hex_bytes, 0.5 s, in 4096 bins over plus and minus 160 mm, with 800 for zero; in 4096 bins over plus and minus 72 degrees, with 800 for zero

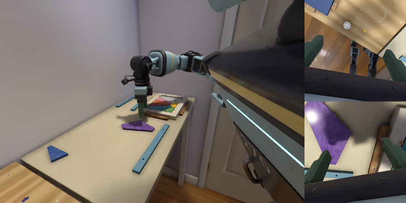R -45 275 577, 1 100 -1, 9 1 100, 94. L -218 65 5, 0 100 0, 9 0 100, 110. Base. Camera 336, 0 37 93, 100 1 0

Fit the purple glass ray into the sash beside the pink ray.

96361981C7FE7FE856256800800800800800800000800800800
